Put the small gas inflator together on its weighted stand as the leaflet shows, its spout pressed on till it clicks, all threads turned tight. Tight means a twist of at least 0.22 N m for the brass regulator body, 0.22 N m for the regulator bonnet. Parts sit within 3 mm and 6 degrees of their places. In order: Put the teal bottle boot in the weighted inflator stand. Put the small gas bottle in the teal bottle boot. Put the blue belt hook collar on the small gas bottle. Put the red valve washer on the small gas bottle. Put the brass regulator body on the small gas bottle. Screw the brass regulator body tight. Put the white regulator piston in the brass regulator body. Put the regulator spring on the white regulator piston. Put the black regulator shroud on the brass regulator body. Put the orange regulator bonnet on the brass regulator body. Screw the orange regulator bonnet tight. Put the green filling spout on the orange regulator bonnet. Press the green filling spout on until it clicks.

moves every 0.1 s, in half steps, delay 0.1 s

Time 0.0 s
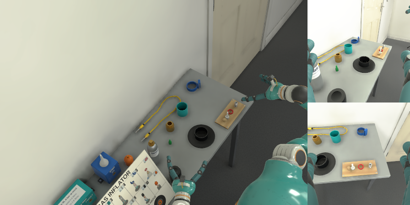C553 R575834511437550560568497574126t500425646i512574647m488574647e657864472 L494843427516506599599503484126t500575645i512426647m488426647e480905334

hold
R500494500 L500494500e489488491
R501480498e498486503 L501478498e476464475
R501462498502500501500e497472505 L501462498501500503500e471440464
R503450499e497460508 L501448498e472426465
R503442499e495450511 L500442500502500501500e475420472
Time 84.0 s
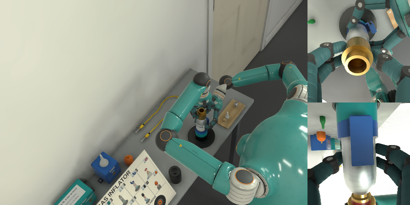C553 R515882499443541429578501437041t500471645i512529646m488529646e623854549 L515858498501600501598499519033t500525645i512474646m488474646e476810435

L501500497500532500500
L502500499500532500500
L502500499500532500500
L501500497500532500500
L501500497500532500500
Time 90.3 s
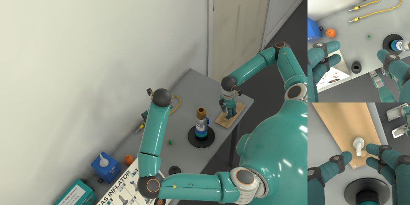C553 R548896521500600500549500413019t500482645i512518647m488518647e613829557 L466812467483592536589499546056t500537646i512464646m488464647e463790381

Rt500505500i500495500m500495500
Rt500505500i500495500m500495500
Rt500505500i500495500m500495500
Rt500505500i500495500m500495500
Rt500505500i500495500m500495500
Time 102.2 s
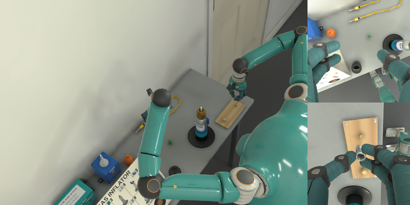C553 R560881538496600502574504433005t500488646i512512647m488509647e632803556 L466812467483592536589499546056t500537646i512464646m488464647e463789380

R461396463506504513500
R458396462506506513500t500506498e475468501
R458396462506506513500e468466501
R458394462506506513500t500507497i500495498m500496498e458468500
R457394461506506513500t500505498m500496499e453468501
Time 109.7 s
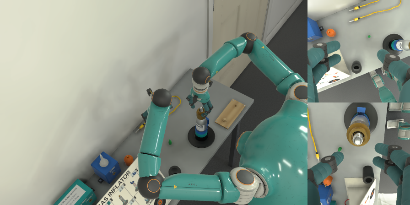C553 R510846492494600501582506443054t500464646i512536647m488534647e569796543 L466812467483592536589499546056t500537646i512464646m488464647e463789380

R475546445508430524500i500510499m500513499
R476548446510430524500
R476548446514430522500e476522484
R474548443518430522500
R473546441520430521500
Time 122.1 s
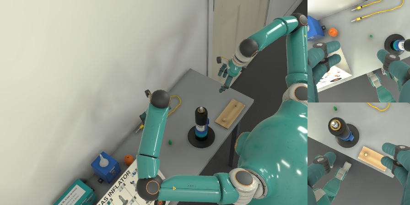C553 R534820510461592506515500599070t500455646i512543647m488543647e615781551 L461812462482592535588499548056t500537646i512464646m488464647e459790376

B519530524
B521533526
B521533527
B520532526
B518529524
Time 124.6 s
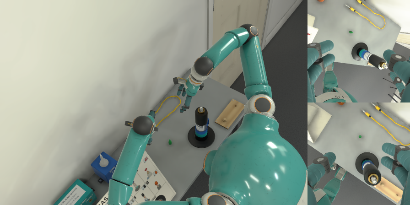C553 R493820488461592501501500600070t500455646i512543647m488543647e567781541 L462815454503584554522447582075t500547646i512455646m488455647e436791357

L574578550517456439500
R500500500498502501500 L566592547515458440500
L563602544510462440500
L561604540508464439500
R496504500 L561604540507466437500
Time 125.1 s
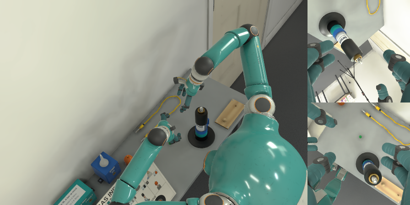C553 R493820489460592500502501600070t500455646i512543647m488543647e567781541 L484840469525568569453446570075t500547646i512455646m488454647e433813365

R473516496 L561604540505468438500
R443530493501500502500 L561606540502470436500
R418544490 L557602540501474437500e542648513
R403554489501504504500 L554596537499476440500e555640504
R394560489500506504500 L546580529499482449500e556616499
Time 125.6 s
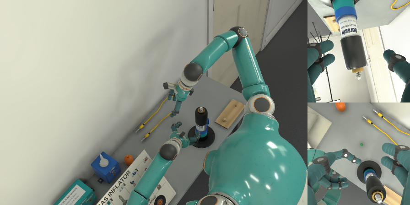C553 R479827487460592501503500600070t500455646i512543647m488543647e557783541 L499864478540549577418481554075t500547646i512455646m488454647e438843370

R393562487500506504500 L532560521498488464500e547584498
R392562488500506506500 L518534512499492481500e527544498
R392560488500506506500 Le510514498
R392560488498506505500
R391560486498506505500 L498502501500500500500
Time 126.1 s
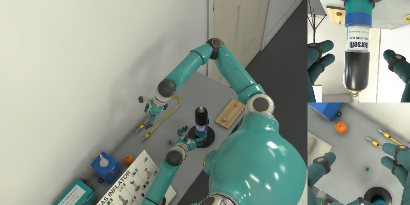C553 R447846484457590503509501600070t500455646i512543647m488543647e528794533 L505874482543541581412501547075t500547646i512455646m488454647e448862370

R394564484499506503500
R401570479499506498500
R416582469498506486500
R437592461497506471500
R462594453495506461500
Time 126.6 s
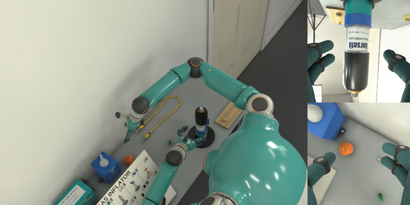C553 R424867477468595504514501599070t500455646i512543647m488543647e506807515 L505874483543540581412501547075t500547646i512455646m488454647e448862370

R481588452495506457500
R493578455495504461500
R496562463496502469500
R497538477498502479500
hold
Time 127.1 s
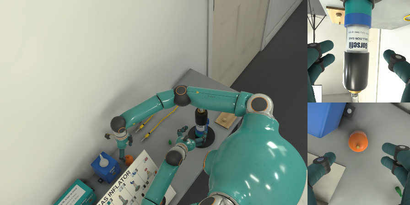C553 R422885466498600501518500598070t500455646i512543647m488543647e494817494 L505874482543540581412501547075t500547646i512455646m488454647e448862370

hold
L500500500
Rt500502500i500498500m500498500 L500500500t500499500i500502500m500502500
R498518501t500505500i500495500m500495500 L507506512t500495500i500505500m500505500
R498542501 L517516532
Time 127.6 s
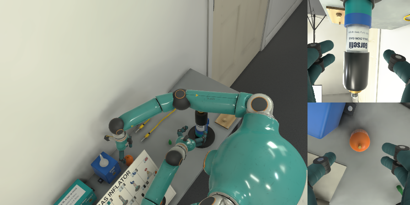C553 R422887466500600501518499598067t500457646i512541647m488541647e493819489 L506875483543540581412501547073t500546646i512456646m488456647e448862371

R499560503t500505500i500495500m500495500 L524524544t500496500i500505500m500505500
R499562503t500505500i500495500m500495500 L526524548500502500500t500496500i500505500m500505500
R498560501t500505500i500495500m500495500 L524522544t500496500i500505500m500505500
R498552501501500502500t500505500i500495500m500495500 L522520539t500495500i500505500m500505500e518510538
R498532501t500505500i500495500m500495500 L514512524t500495500i500505500m500505500e512506523
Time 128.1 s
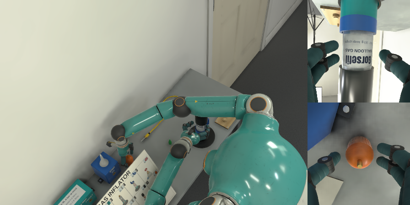C553 R421902467500600501518499598052t500465646i512534647m488534647e493828485 L512881495544540580412501548059t500539646i512463646m488463647e454867382

R500512500t500505500i500495500m500495500 L506504510t500495500i500505500m500505500e504504509
Rt500505500i500495500m500495500 Lt500495500i500505500m500505500e500502500
Rt500505500i500494500m500495500 Lt500495500i500505500m500505500
Rt500505500i500494500m500495500 Lt500495500i500505500m500505500
Rt500502500i500494500m500498500 Lt500494500i500499500m500505500
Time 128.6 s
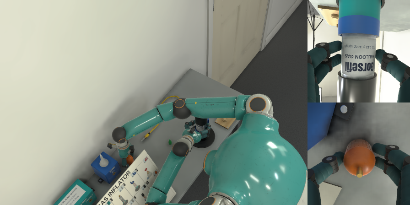C553 R421904467499600501518499598040t500471646i512528647m488528647e493829485 L513881496544540580412501548047t500532646i512468647m488469647e455867384

Rt500503499i500498499m500498499 Lt500498500i500501500m500501500
Rt500516495i500489497m500488497 Lt500486496i500512498m500511498
Rt500527489i500481493m500480493 Lt500475491i500522494m500521494
Rt500532486i500475491m500475491 Lt500468486i500527491m500526491
Lt500469487i500526492
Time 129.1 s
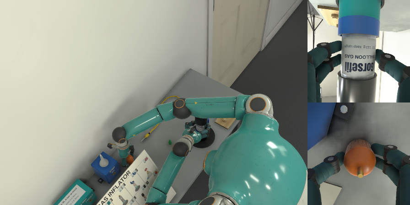C553 R421904467499600501518499598035t500474645i512526646m488527646e493829485 L513881496544540580412501548041t500529645i512470646m488471647e455867384

Ri500475491m500475491 Lt500468486i500527491m500526491
Lt500469487
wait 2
R500484500
R503462501500498500500
R512448504501492502500
R526448507501482504500
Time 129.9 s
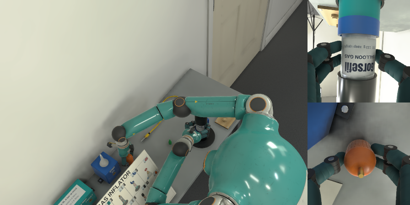C553 R422899467499600501517499599035t500474645i512525646m488527646e493825490 L513881496544540580412501548041t500529645i512470646m488471646e455867384

R546444512502470506500 L500500500
R562434516503458507500
R575426519504450509500
R586418521506442510500
R591412524508438510500
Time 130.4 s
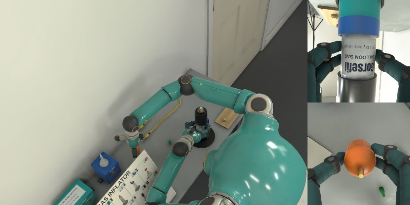C553 R437882471491600503482496598035t500474645i512525646m488527646e505811515 L513881496544540580412501548041t500529645i512470646m488471646e455867384

R593412523510438509500e571434575
R593412523510438509500
R593412523512436508500
R591414524515438509500
R591412524516438508500
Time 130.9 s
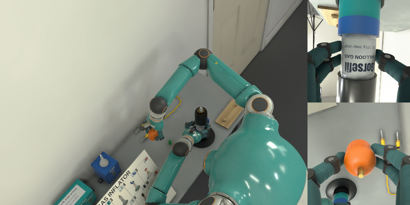C553 R462858477478598504432482571035t500474645i512525646m488527646e526795532 L513881496544540580412501548041t500529645i512470646m488471646e455867384

R596416528519438503500
R597424537519436499500
R597442547516436491500e609470534
R600460561512434482500e616482526
R599476570508434473500e615496523
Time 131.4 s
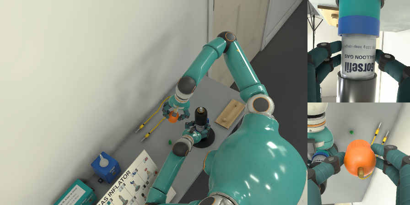C553 R488838487475597505405475518035t500474645i512525646m488527646e555786542 L513881496544540580412501548041t500529645i512470646m488471646e455867384

R595490576504438468500e602504513
R582498568503446469500
R564496556498456475500
R540498536497470482500
R517500515
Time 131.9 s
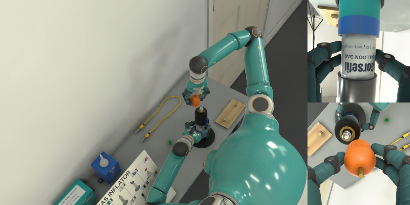C553 R509836503496600500404496472035t500474645i512525646m488527646e574788543 L513881496544540580412501548041t500529645i512470646m488471646e455867384

R503500503
hold
hold
R504504483502500499500
R511508468
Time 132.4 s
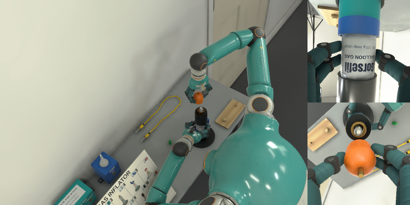C553 R512837503500600500406500467035t500474645i512525646m488527646e575788543 L513881496544540580412501548041t500529645i512470646m488471646e455867384

R510514466
R507518475
R503522486499500498500
R502524495
R501526497
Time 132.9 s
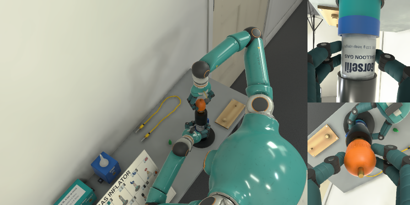C553 R514842498501600500406501467035t500474645i512525646m488527646e572789544 L513881496544540580412501548041t500529645i512470646m488471646e455867384

R500524500
R500514500
hold
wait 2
R500504500
R500508500
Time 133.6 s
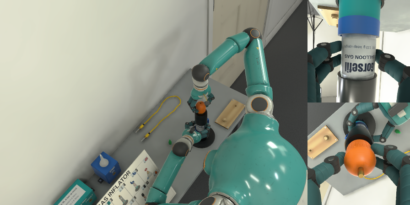C553 R514845498501600500406501467035t500474645i512525646m488527646e572790544 L513881496544540580412501548041t500529645i512470646m488471646e455867384

R500512500
R500512500
R500508500
R500504500
hold
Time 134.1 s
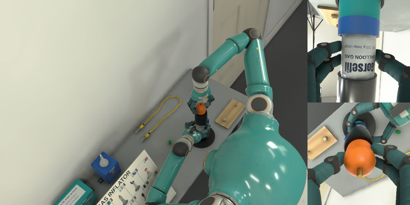C553 R513848498500600500406500467035t500474645i512525646m488527646e572791544 L513881496544540580412501548041t500529645i512470646m488471646e455867384

L500500500
hold
R500502500500520500500t500526490i500478492m500478493
R500502500500562500500t500522493i500481494m500481495
R500502500502594499500t500520494i500483495m500482495e499490498
R499502498502606499500t500519494i500484495m500484495
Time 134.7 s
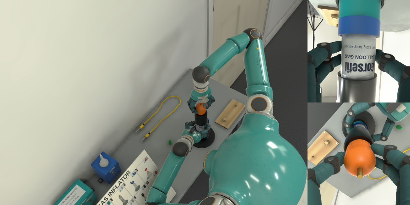C553 R514848498500600500400500496036t500473645i512525646m488527646e573790544 L513881496544540580412501548041t500529645i512470646m488471646e455867384

R499502498500608500500t500518495i500485496m500485496
R499502498500606500500t500517495i500486496m500486496
R500502500500608500500
R499502498500608500500t500516495i500487496m500487496e501490497
R499502498500608500500m500487497
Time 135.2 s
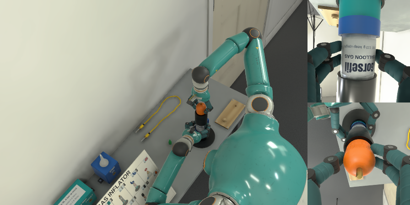C553 R513848497500600500434500575036t500473645i512525646m488526646e572789544 L513881496544540580412501548041t500529645i512470646m488471646e455867384

R501502497500606500500t500516496
R500502500500608500500
R500502500500608500500t500515496i500487497m500487497
R499502498500606500500e501490497
R499502498500608500500
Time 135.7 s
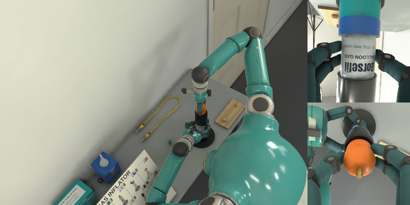C553 R513848497500600500527500596036t500473645i512525646m488527646e572788544 L513881496544540580412501548041t500529645i512470646m488471646e455867384

R500502500500608500500
R500504500500606500500
R500504500500608500500
R500502500500608500500
R500502500500608500500e503490497
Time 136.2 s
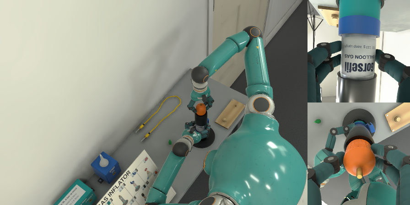C553 R513848497501600500598499520036t500473645i512525646m488527646e572787543 L513881496544540580412501548041t500529645i512470646m488471646e455867384

R500504500501608502500
R500504500501608502500
R501502502500606500500
R501504502500608500500
R500504500500608500500
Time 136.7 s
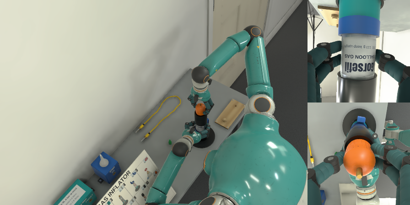C553 R513848498500600500570500428036t500473645i512525646m488527646e573785543 L513881496544540580412501548041t500529645i512470646m488471646e455867384

R500502500500606500500e504492499
R500502500500606500500
R500504500501608502500
R502504499501608502500
R502502499500588500500
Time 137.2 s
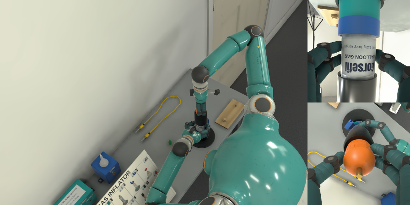C553 R513848498500600501478501402036t500473645i512525646m488527646e574784542 L513881496544540580412501548041t500529645i512470646m488471646e455867384

R500502500500546500500
hold
hold
R500502500500500500500
Rt500512497i500490498m500490498
Rt500505499i500496499m500496499
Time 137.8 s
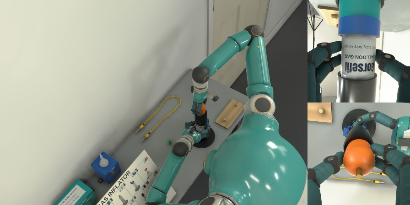C553 R513848498500600500450501413037t500472646i512525646m488527646e574784542 L513881496544540580412501548041t500529645i512470646m488471646e455867384

R498502501500498500500t500499500i500501500m500501500
R498502501500496500500t500498500i500502500m500502500
R500502500500488500500t500497500i500503500m500503500
R500502500500454500500t500497500i500504500m500504500e502496499
R498502501500418500500t500496500i500505500m500504500
R498500501500400500500
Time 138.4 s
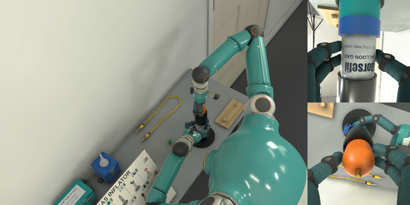C553 R513848498500600501481501402046t500467646i512530646m488531646e573784542 L513881496544540580412501548041t500529645i512470646m488471646e455867384

R498500501499394498500t500499500
R498500501499392498500
R499500498500392500500e500500500
R499500498498394501500
R499500498500394500500
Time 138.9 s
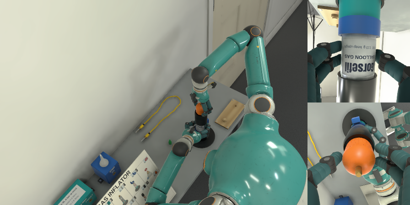C553 R513848498500600500572500430049t500466646i512532646m488532646e573785543 L513881496544540580412501548041t500529645i512470646m488471646e455867384

R500500500500394500500
R499500498500396500500e498502501
R499500498499394498500
R499500498499394498500
R500500500500392500500e500502500
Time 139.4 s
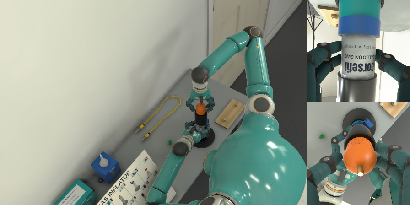C553 R513848497501600500598499522049t500466646i512532646m488532646e572787543 L513881496544540580412501548041t500529645i512470646m488471646e455867384

R500500500500394500500
R502500499500394500500
R502500499500392500500
R502500499500394500500e502498499
R502500499499394498500 Lt500469488m500527490
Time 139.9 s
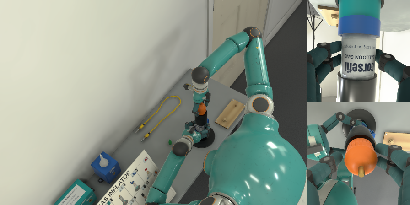C553 R513848497500600500535500594049t500466646i512532646m488532646e572788543 L513881496544540580412501548041t500529645i512470646m488471646e455867384

R500500500500394500500
R500502500500394500500
R502500499499394498500
R503500501499394498500
R501500502500392500500e504500500
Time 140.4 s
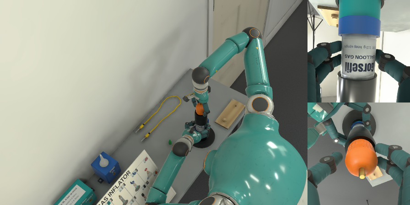C553 R513848497501600500441500581049t500466646i512532646m488532646e572789544 L513881496544540580412501548041t500529645i512470646m488471646e455867384

R501500502500394500500
R501500502499394498500
R501502502499398498500
R500500500500434500500
R500500500500474500500
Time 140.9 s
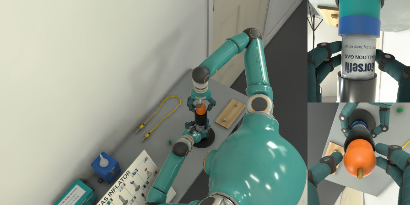C553 R514848498500600500400500506049t500466646i512532646m488532646e572790544 L513881496544540580412501548041t500529645i512470646m488471646e455867384

hold
R500500500
Rt500504500i500497500m500497500
Rt500505500i500495500m500495500
Rt500505500
R500500500500502500500t500505500i500495500m500495500
R500500500500504500500t500506500i500495500m500501500
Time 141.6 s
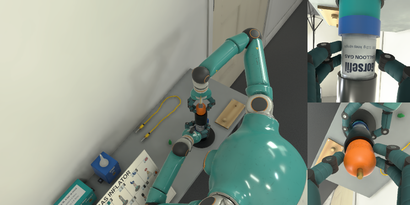C553 R514848497500600500400500504041t500471646i512528647m488529647e572790544 L513881496544540580412501548041t500529645i512470646m488471646e455867384

R500500500500512500500t500503499i500498500m500498500
R500500500500522500500t500508497i500494498m500493498
R500500500500552500500t500511497i500492498m500490498e500490496
R499500498500586500500
R499500498501602502500t500511497i500492498m500491498
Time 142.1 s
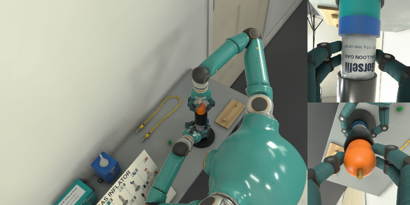C553 R514848498501600500403501525038t500473645i512527646m488528646e572790544 L513881496544540580412501548041t500529645i512470646m488472646e455867384

R499500498501606502500i500491498
R499500498500604500500t500512497m500490498
R499500498500604500500i500490498
R500500500500606500500m500489498e500490496
R500500500500606500500t500512496
